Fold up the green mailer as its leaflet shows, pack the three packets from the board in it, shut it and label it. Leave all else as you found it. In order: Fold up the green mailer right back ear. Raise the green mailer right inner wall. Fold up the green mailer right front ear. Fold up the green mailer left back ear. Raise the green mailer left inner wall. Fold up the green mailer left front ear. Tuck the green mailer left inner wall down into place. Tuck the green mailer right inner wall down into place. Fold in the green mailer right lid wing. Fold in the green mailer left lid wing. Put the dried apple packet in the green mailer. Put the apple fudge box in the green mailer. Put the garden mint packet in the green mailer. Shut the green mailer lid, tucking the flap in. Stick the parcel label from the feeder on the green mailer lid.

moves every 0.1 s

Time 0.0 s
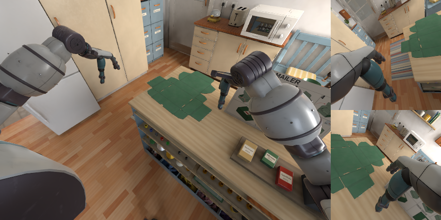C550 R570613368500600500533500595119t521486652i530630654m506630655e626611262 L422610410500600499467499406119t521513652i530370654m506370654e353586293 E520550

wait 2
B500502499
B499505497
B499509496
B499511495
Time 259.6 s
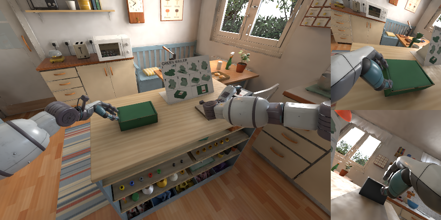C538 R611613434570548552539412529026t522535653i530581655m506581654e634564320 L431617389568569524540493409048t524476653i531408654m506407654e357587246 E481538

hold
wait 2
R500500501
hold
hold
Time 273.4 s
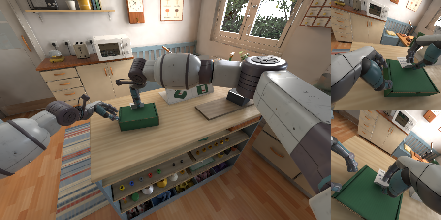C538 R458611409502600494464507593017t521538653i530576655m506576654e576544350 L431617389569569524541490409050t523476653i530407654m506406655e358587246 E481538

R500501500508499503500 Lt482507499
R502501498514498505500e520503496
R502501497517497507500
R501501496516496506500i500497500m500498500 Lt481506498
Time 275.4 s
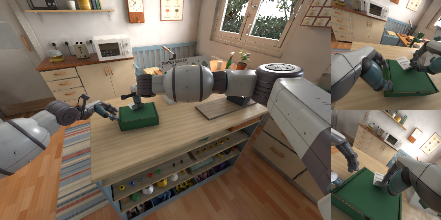C538 R460610406489596524461474588000t522547652i530562653m506566653e589548347 L431617389569568524541490409051t522477653i530407654m506406655e358587246 E481538

R501489498513500505500m500497499 L500510498
R501487497516501507500 L500499498t482509498
R502485495520502508500 L499486498t491504500i500501500m500503500
R503484493522502509500e511518494 L501476501501502502500t503494500i500505500m500506499
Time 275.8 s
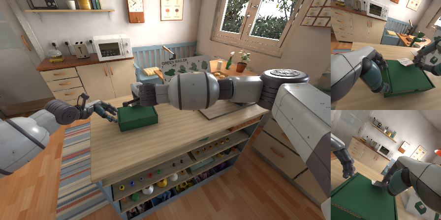C538 R460604405481588544466452581000t522547652i530562654m505565653e595553344 L431615388568569523541490409057t508484652i530407654m506407655e357586246 E481538

R503484492522503509500 L503470505502505502500t513486501i500508500m500509499
R505486491521506509500 L507479509502510504500t509486500i500510500m500510500
R507490489519509509500 L509491512502516506500t504488500i500511500m500511500
R508492487518511509500e491523499 L511497515502519506500t501490500i500511500m500511500
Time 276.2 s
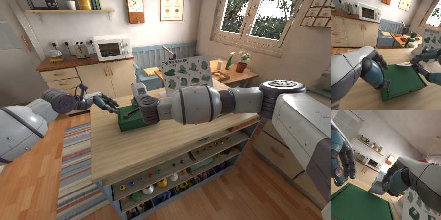C538 R461597403475571566477430567000t522547652i530562654m505565653e596562343 L433607391567572518532494406033t520470653i530416655m506417654e358582252 E481538

R510495486517512509500 L512499516502519506500t501491500i500505500m500505500
R511500483515511507500 L514499517502519506500t500492500i500505500m500504500
R511505482512508504500 L514498517502519506500t500497500
R508506488508505502500 L515499516502520506500t500501500i500501500m500501500e522493532
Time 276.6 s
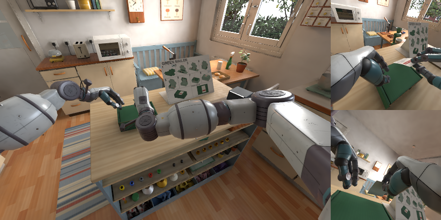C538 R467594396480551584495414551000t522547652i530562654m505565653e594570342 L438606397563578500502498400013t521459653i530426655m506426654e365580263 E481538

L514500515502518506500t500497499i500503499m500502499
L508499510501512504500t500499500i500501500m500501500
Rt500504499i500496499m501499500 Li500501500
L499501500t501495499i500503499m500502500
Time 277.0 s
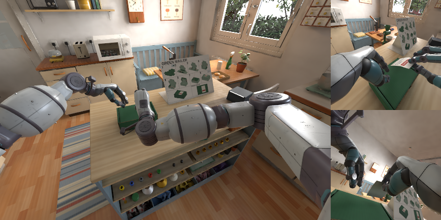C538 R467596395481548586497413548000t522546652i530562654m506565653e593572341 L442606401558581490484499401011t521458653i530427654m506427654e371578272 E481538

Lt500500501i500499500m500499500
Rt500505499 Li500499500m500499500
Lt500502501i500498501
R501500500
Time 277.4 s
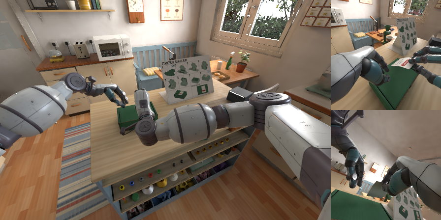C538 R467595395481548586497413548000t521546652i530561654m506565654e593572342 L442606401558581491485500401010t521458654i530427654m506427654e372578272 E481538

R501500499
L499501500
hold
hold
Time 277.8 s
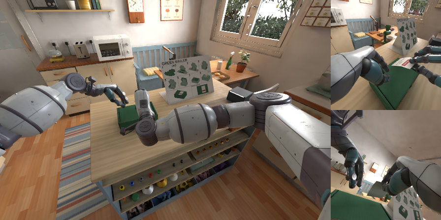C538 R468595395481548586497413548000t522546652i530562654m506565654e593572341 L442606401558581491485499401010t522457654i530426655m506426654e372578272 E481538

hold
R498504503499498504500
R495507505498496508500e503502499
R494509507497495510500e503505498
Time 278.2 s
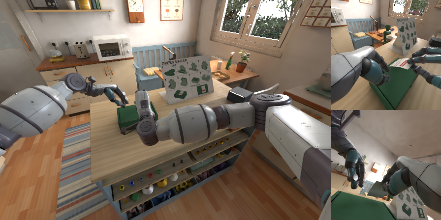C538 R466597396475548584501413550000t522546652i530562654m506565654e594573341 L442606401558581491485499401010t522457654i530426655m506426654e372578272 E481538

R494508507497495510500t501506498m500497499e503506497
R496511505498496506500
R498512501
R501514495
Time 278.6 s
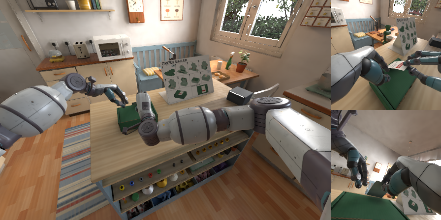C538 R464601398468548582505415552000t522546652i530562654m506565654e594575340 L442606401558581491485499401010t522457654i530426655m506426654e372578272 E481538

R503514491
R503514491
R503514492e501506498
R502514494e499504499
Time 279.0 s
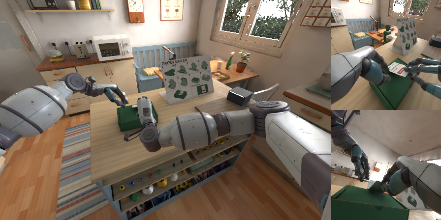C538 R466607394468548581505415552000t522546652i530562654m506565654e595579339 L442606401558581491485499401010t522457654i530426655m506426654e372578272 E481538

R502513495e499505499
R501512496e499506498
R501511497e499506498
R500506499e499503499
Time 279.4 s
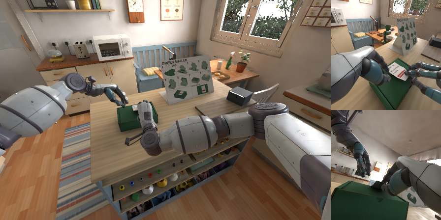C538 R466611393468548582505415552000t522546652i530562654m506565654e595581338 L442606401558581491485500401010t522457654i530426655m506426654e372578272 E481538

R500504499e499501500
hold
hold
hold
hold
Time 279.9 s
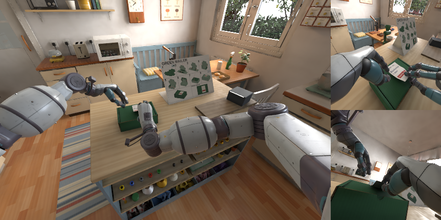C538 R466612392468548582505415552000t522546652i530562654m506565654e595581338 L442606401558581491485499401010t522457654i530426655m506426654e372578272 E481538

R500499500
hold
hold
hold
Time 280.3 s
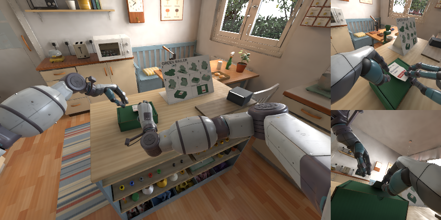C538 R466612392468548582505415552000t522546652i530562654m506565654e595581338 L442606401558581491485499401010t522457654i530426655m506426654e372578272 E481538

L512501505500499500500
L523502511500498500500
L530503514500497500500
L529503514500497500500
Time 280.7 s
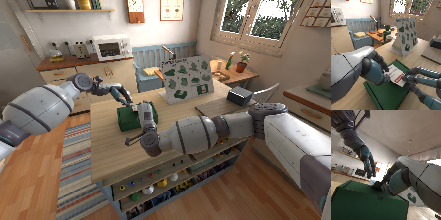C538 R466612392468548582505415552000t522546652i530562654m506565654e595581338 L449607404558581492487499401010t522457654i530427655m506426654e375578276 E481538

L527504512500497500500e513499513
L524507510e511499511
L518511507501498500500
L512515505
